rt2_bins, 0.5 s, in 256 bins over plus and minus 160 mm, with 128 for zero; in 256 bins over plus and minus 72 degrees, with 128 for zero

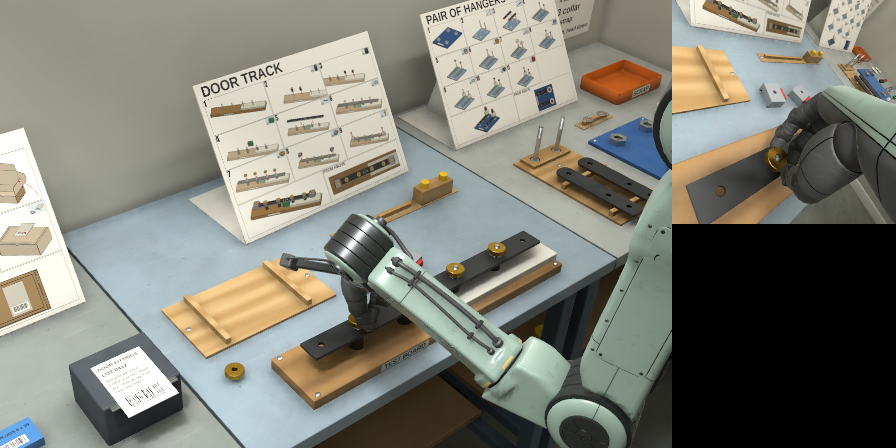R 484 118 931, 1 -1 -100, 69 -72 1, 4, tips 8 51 143, 34 80 151, 7 68 147, -13 52 67. Base. Camera -367 663 1812, 71 -41 -57, -48 -88 4

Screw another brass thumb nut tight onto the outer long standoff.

0 128 127 128 128 128 128 158 127 90 139 131 150 133 129 155 134 128 126 138 128 128 128
